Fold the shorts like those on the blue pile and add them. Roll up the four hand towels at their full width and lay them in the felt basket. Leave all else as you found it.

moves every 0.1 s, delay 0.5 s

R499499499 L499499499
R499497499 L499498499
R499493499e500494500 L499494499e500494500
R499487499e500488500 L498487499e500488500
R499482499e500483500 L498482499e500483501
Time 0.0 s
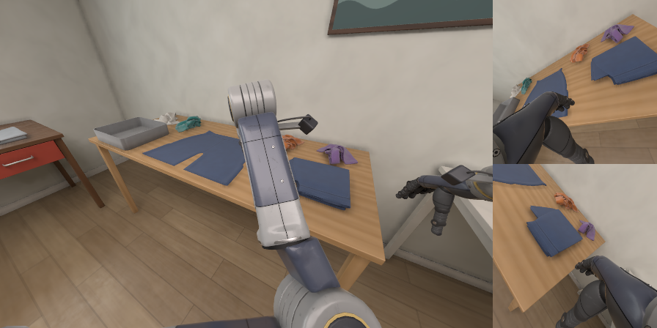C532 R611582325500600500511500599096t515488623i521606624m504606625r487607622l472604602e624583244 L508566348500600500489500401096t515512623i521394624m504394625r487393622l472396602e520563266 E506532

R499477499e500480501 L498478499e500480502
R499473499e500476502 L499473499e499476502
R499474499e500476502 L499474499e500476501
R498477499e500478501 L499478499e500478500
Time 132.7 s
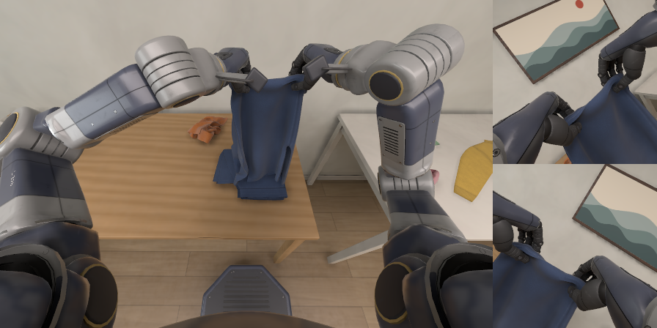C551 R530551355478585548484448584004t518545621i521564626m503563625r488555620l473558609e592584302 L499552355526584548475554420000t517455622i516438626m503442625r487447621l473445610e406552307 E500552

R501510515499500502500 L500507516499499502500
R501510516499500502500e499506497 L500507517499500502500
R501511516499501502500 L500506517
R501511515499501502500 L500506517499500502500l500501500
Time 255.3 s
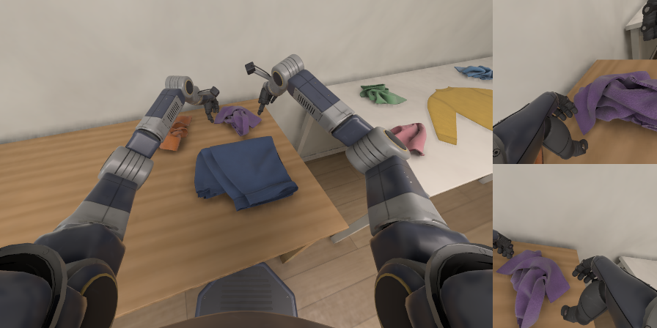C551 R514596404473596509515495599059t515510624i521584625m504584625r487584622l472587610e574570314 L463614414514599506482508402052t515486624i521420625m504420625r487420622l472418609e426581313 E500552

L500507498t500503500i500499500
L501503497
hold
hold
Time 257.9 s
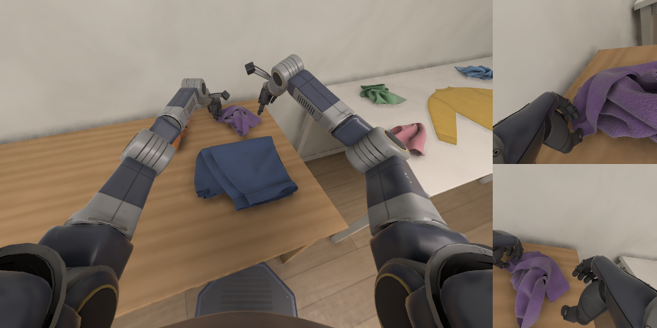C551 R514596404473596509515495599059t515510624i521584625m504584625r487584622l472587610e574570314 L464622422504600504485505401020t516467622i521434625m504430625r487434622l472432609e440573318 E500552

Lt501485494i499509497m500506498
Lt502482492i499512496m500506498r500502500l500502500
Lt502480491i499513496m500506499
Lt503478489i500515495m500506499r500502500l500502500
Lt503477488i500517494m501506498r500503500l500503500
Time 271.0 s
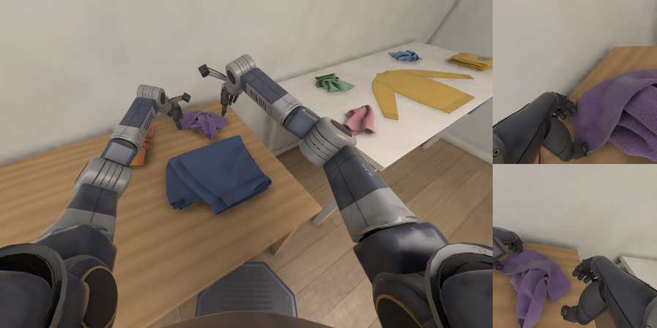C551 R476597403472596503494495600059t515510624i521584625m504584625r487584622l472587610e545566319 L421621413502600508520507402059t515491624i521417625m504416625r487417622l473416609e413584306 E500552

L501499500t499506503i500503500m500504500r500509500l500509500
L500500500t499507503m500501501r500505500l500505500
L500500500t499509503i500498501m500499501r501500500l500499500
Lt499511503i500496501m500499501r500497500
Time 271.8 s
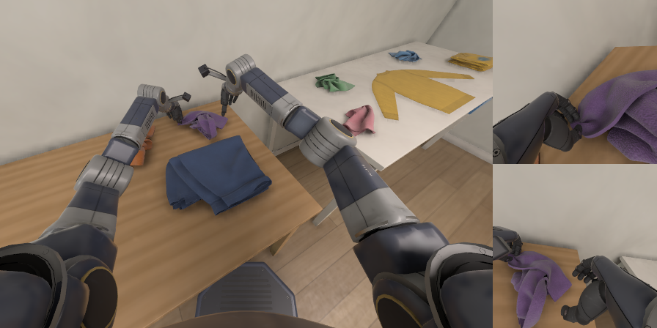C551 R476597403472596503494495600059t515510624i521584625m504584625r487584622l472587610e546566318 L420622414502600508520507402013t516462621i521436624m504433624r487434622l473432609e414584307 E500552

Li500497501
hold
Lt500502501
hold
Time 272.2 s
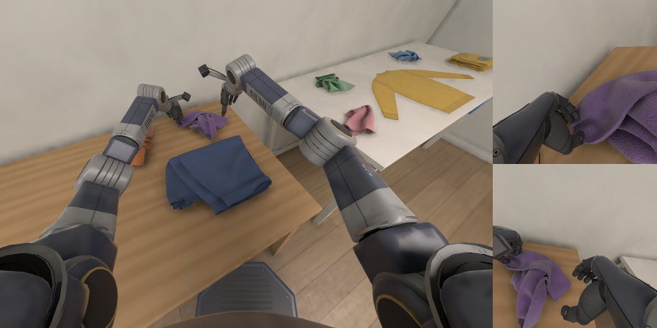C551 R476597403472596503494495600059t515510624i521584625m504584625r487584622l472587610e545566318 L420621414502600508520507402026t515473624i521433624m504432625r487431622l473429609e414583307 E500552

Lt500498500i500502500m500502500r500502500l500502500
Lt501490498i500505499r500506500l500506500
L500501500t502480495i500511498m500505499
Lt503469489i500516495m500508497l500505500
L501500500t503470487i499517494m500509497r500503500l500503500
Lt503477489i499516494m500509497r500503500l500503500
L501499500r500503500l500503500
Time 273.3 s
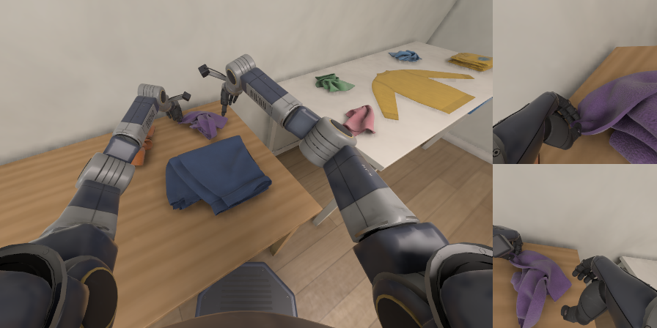C551 R476597403472596503494495600059t515510624i521584625m504584625r487584622l472587610e546566318 L420622415502600508520507402004t517457620i521438624m504438623r487438622l472436609e415583308 E500552

L501500500
L501500500t502476487m500509496r500502500l500502500
Lt502475487i498520492m500510496r500502500l500502500
hold
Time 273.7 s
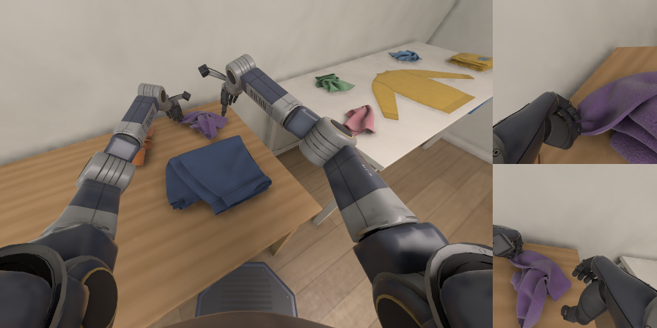C551 R476597403472596503494495600059t515510624i521584625m504584625r487584622l472587610e546566318 L420621416502600508520507402003t518457620i521439625m504440624r487441622l472440609e415582308 E500552

hold
L500500499t502474486i499521492m500510496r500501500l500501500
hold
Lr500501500l500501500
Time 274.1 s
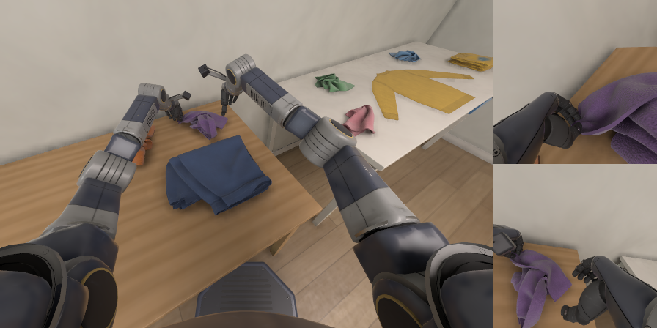C551 R476597403472596503494495600059t515510624i521584625m504584625r487584622l472587610e545566318 L420621416502600508520507402002t518457621i522439625m504441625r487444622l472442609e416582309 E500552

Lt501473485i496521491m501511495r500502500l500501500
Ll500501500
hold
L500496498l500501500
L500491498
L501485497i499522491
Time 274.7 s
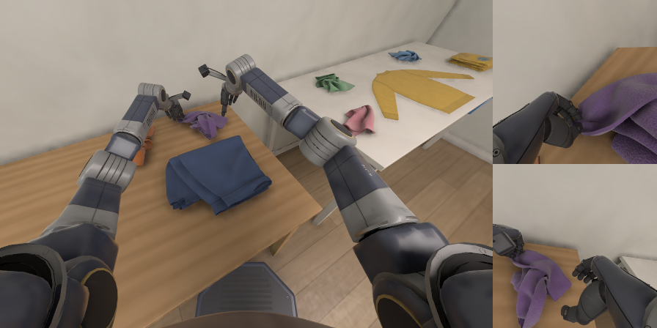C551 R476597403472596503494495600059t515510624i521584625m504584625r487584622l472587610e546566318 L420621416502600508520507402000t519457621i524441625m504442625r487446622l472444609e416581309 E500552

L502481496
L503476494
L505472492t501472485m500511495
L506468490503500501500
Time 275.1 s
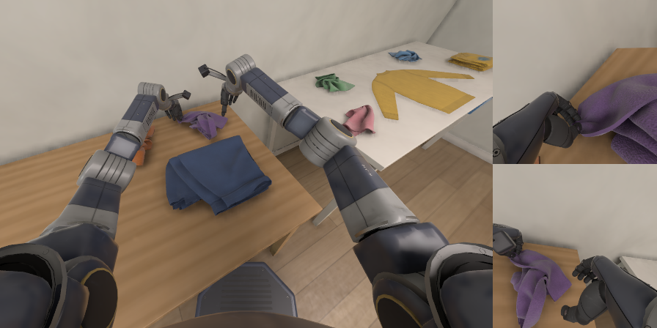C551 R476597403472596503494495600059t515510624i521584625m504584625r487584622l472587610e545566318 L420620416502600508520507402000t517456621i521440625m504442625r487448622l472445609e416581309 E500552

L506468489506500502500l500501500
L504480492505500501500r500501500
hold
hold
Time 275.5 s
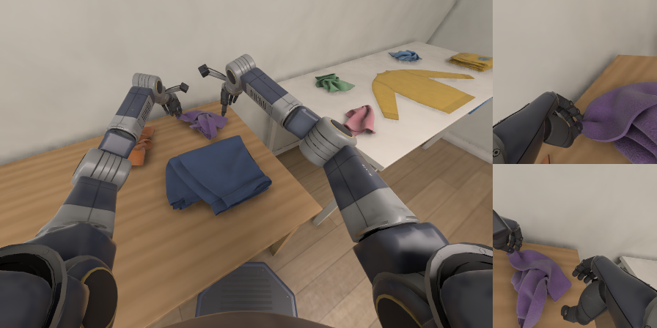C551 R476597403472596503494495600059t515510624i521584625m504584625r487584622l472587610e546566318 L421612415502600508520507402000t519457621i526441626m504442625r487448622l472446609e414579308 E500552

hold
hold
hold
L503488496501501500500
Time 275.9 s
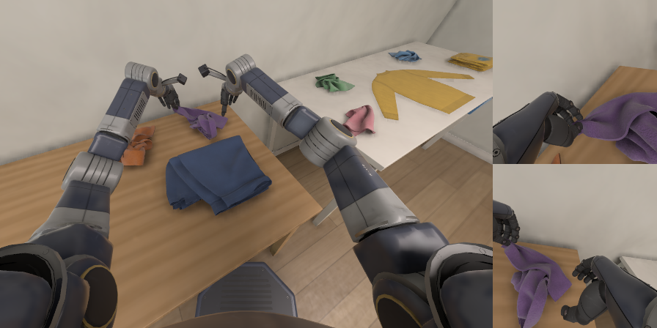C551 R476597403472596503494495600059t515510624i521584625m504584625r487584622l472587610e546566319 L422601412501599515520514403000t519456622i526441626m503443625r487448622l472446609e410580306 E500552

L506478495502501500500e496491500
L507474494503501500500
L506475494503501500500
L506475494503501499500
L507475494503501499500
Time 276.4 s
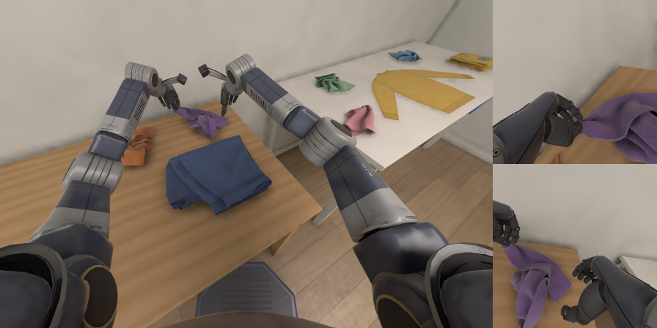C551 R476597403472596503494495600059t515510624i521584625m504584625r487584622l472587610e546566318 L422602412501599514520514403000t519456622i526441626m503443625r487449622l472447609e410580306 E500552

L507475494503501500500
L506475494503500500500
L506475494503500500500
L506475494502501499500
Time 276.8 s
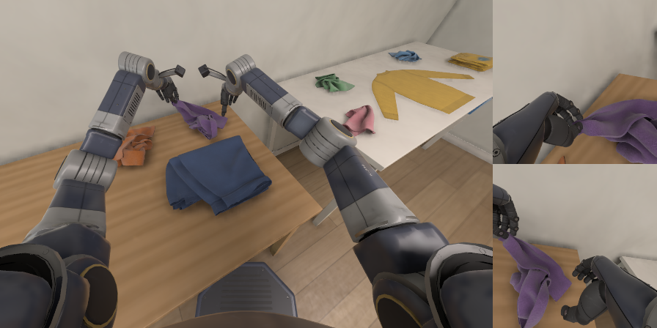C551 R476597403472596503494495600059t515510624i521584625m504584625r487584622l472587610e546566318 L424593410501598518518517403000t519456622i526441626m503443625r487449622l472447609e408577306 E500552

L506474494503501499500
L506473495503501500500e498487501
L505472495503500500500
L505472494503500499500
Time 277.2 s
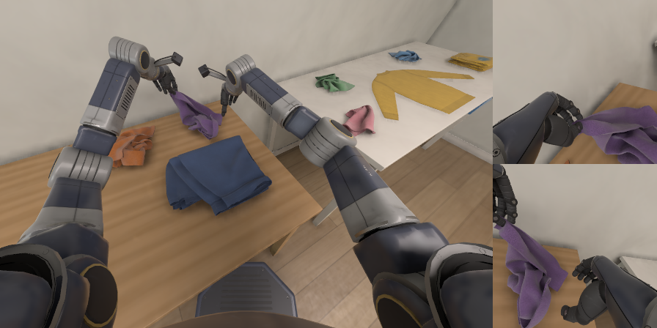C551 R476597403472596503494495600059t515510624i521584625m504584625r487584622l472587610e546566318 L427581408502597523518522404000t519456622i526441626m503443625r487449622l472447609e407574306 E500552

L507473494503501499500
L506473495504501499500
L506472495504500499500
L506472494503500499500
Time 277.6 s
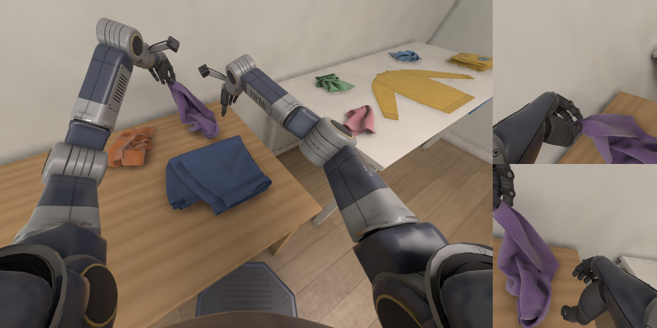C551 R476597403472596503494495600059t515510624i521584625m504584625r487584622l472587610e546566318 L429570406503596527517526405000t519456622i526441626m503443625r487449622l472447609e406570306 E500552

L506472494503500500500
L505473494503500500500
L505472495504500499500e501486502
L505472495504501499500e501484501
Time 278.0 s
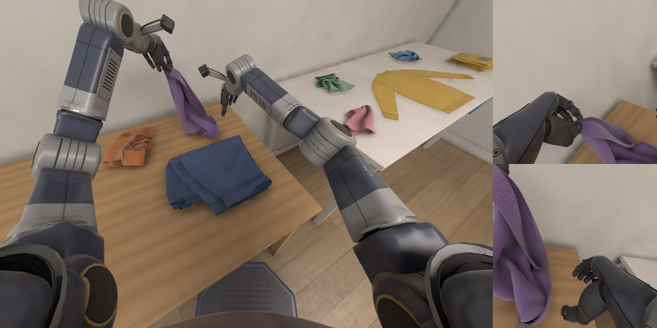C551 R476597403472596503494495600059t515510624i521584625m504584625r487584622l472587610e546566318 L431560405504595531517530406000t519456621i526441626m503443625r487449622l472447609e406565307 E500552

L505473494503501500500
L506473494503500500500t501473485
L506473494504500499500
L506474495503500499500
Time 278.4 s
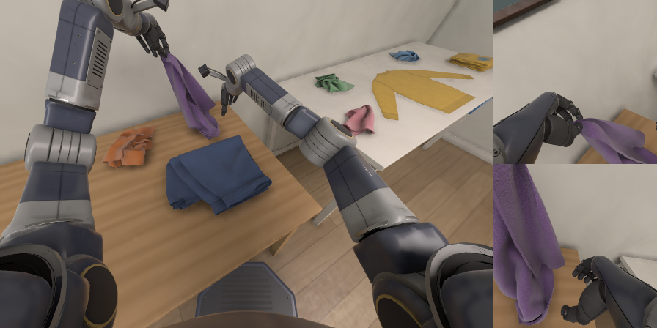C551 R476597403472596503494495600059t515510624i521584625m504584625r487584622l472587610e546566318 L433547403505593536517535408000t519455621i526441626m503443625r487449622l472447609e407560308 E500552

L504483496502500500500
L502494498501500500500
hold
hold
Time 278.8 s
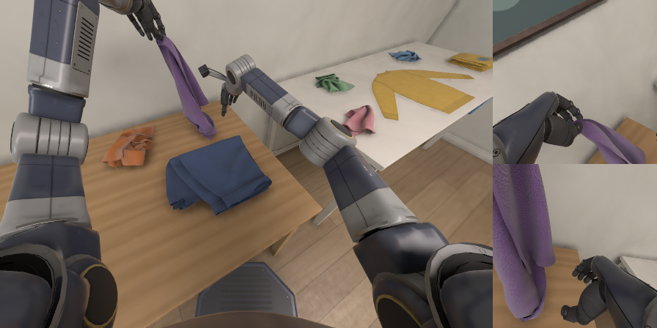C551 R476597403472596503494495600059t515510624i521584625m504584625r487584622l472587610e546566318 L435535401506591541517539410000t519455621i526440626m503443625r487449622l472447609e407554308 E500552

L501499498
hold
hold
hold
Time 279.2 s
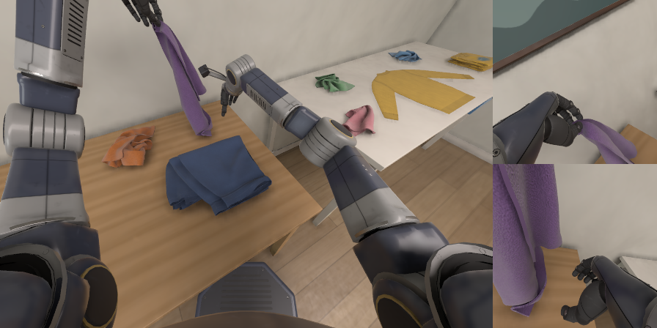C551 R476597403472596503494495600059t515510624i521584625m504584625r487584622l472587610e545566318 L437528400507590543517542411000t520455621i526440626m503443625r487449622l472447609e408550309 E500552

hold
hold
hold
hold
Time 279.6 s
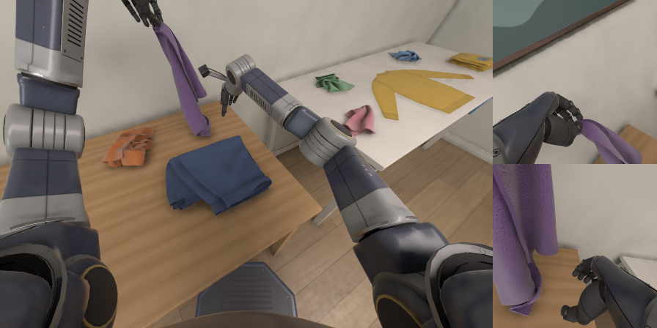C551 R476597403472596503494495600059t515510624i521584625m504584625r487584622l472587610e546566318 L437528400507590543517542411000t520455621i526440626m503443625r487449622l472447609e408550309 E500552

hold
hold
hold
hold
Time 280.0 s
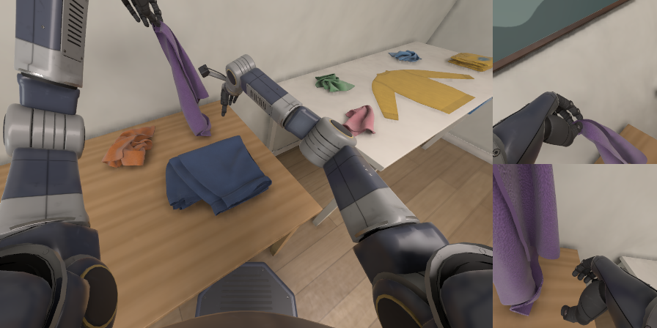C551 R476597403472596503494495600059t515510624i521584625m504584625r487584622l472587610e546566318 L436528400507590543517542411000t520455621i526440626m503443625r487449622l472447609e408550309 E500552

hold
hold
hold
hold
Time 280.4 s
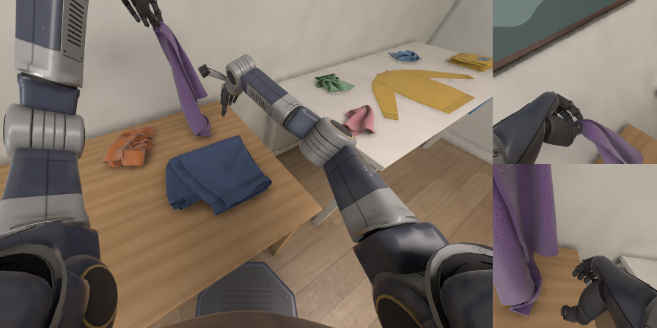C551 R476597403472596503494495600059t515510624i521584625m504584625r487584622l472587610e546566318 L436528400507590543517542411000t520455621i526440626m503443625r487449622l472447609e408550309 E500552

hold
hold
hold
hold
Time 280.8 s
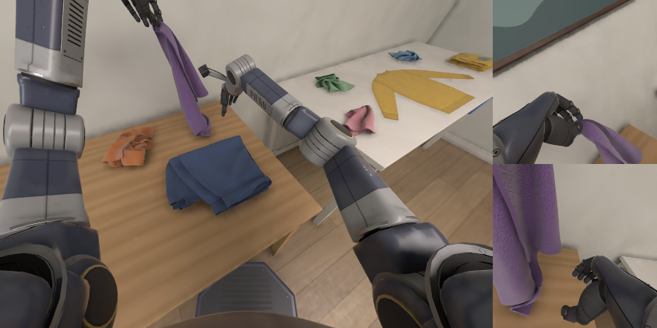C551 R476597403472596503494495600059t515510624i521584625m504584625r487584622l472587610e546566318 L436528400507590543517542411000t520455621i526440626m503443625r487449622l472447609e408550309 E500552

hold
R501498498 L501498499
R501495498e498496500 L501495499e500495500
R501490499e497491500 L502490498e500490500
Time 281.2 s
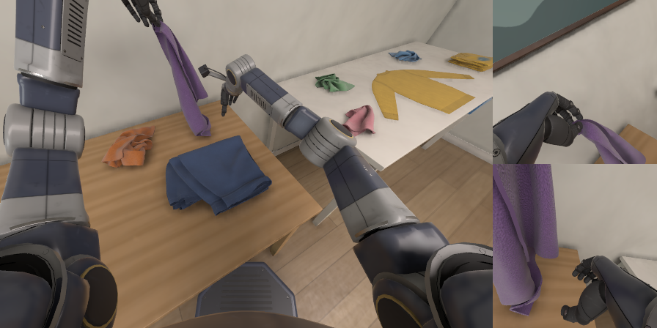C551 R476597403472596503494495600059t515510624i521584625m504584625r487584622l472587610e546566318 L436528400507590543517542411000t520455621i526440626m503443625r487449622l472447609e408550309 E500552

R501486499e497486500 L501485498e501486500
R501481498e497483500 L501481498e502483501
R501477498e498479500 L502476498e503479502
R501475498e497477500 L502474498e503477501
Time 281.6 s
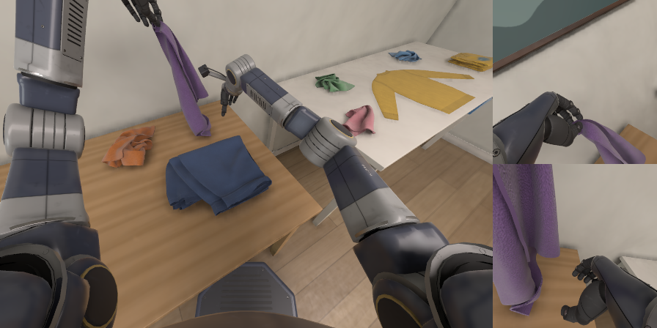C551 R476597403472596503494495600059t515510624i521584625m504584625r487584622l472587610e546566318 L436528400507590543517542411000t520455621i526440626m503443625r487449622l472447609e409550309 E500552

R502477499e497479500 L501477499e502479501
R501479498e497479500 L501478499e501479501
R501478498e498478500 L501477499e501478501
R501477499e498477500 L501477498e501478501
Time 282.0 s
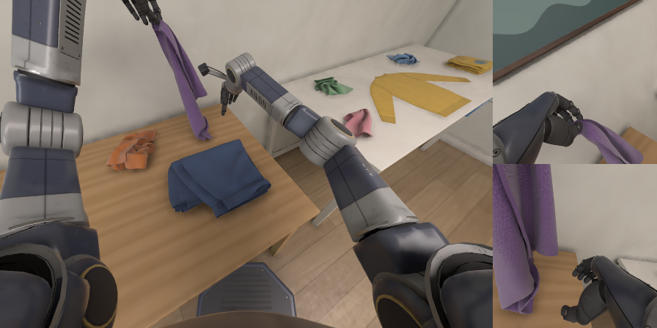C551 R476596403472596503494495600059t515510624i521584625m504584625r487584622l472587610e545567318 L437527400507590543517542411000t520455621i526440626m503443625r487449622l472447609e408550308 E500552

R501478499e498478500 L501478498e501479501
R501480498e498480500 L501479498e501481501
R501479498e498480500 L501479499e501480501
R501478498e497479500 L502478499e502479501
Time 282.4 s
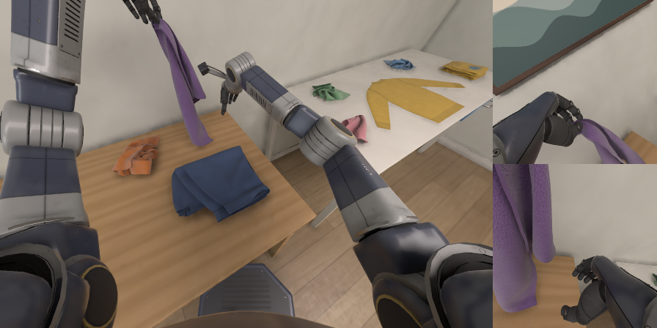C551 R476596403472596503494495600059t515510624i521584625m504584625r487584622l472587610e545567318 L437526400507590543517542411000t520455621i526440626m503443625r487449622l472447609e409550308 E500552

R501479498e497479500 L501478498e501480501
R501477498e498478500 L501477498e502478501
R502480499e498481500 L501480498e502481501
R502483499e497484500 L502483498e501484501
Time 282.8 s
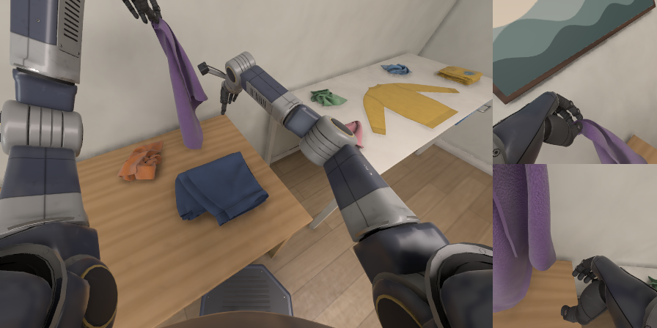C551 R476596403472596503494495600059t515510624i521584625m504584625r487584622l472587610e545566318 L436526400507590543517542411000t520455621i526440626m503443625r487449622l472447609e409550308 E500552

R501482498e497482500 L502482499e501483501
R501480498e498480500 L501480499e501481501
R501478498e498479500 L501478498e502479501
R501482498e498482500 L501481498e501483501
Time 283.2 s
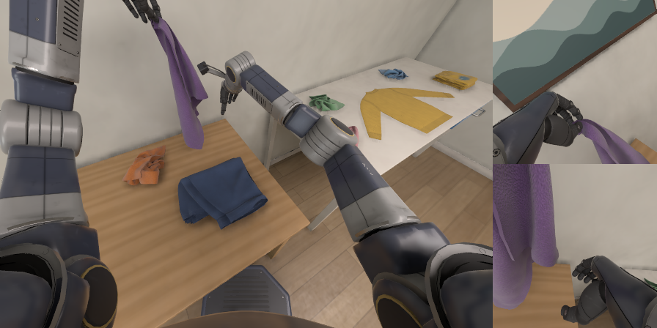C551 R476595403472596503494495600059t515510624i521584625m504584625r487584622l472587610e545566318 L436525400507590543517542411000t519455621i526440626m503443625r487449622l472447609e409549308 E500552

R502481498e497482500 L501481498e502482501
R502482499e497482500 L502481498e501482501
R501479499e497480500 L502479498e501481501
R501479498e497479500 L501479499e502480501
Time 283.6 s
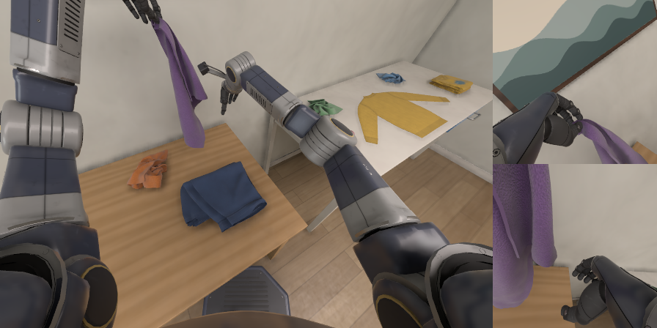C551 R476595403472596503494495600059t515510624i521584625m504584625r487584622l472587610e545566318 L437526400507590543517542411000t520455621i526440626m503443625r487449622l472447609e409550308 E500552

R501482497e498481500 L501482498e501482501
R501487498e499484500 L502487498e499487501
R502492498 L501492498e499491500
Le501497501
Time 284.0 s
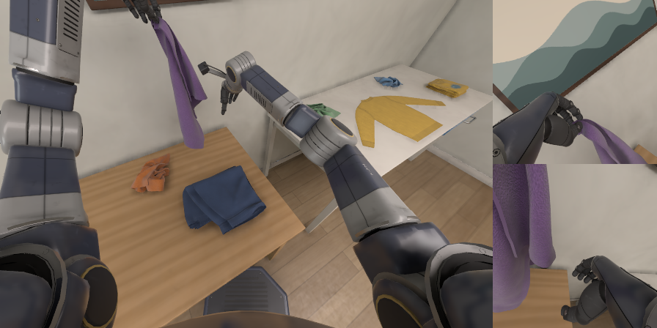C551 R476595403472596503494495600059t515510624i521584625m504584625r487584622l472587610e545566318 L437526400507590543517542411000t520455621i526440626m503443625r487449622l472447609e409550308 E500552

hold
R501499499
hold
hold
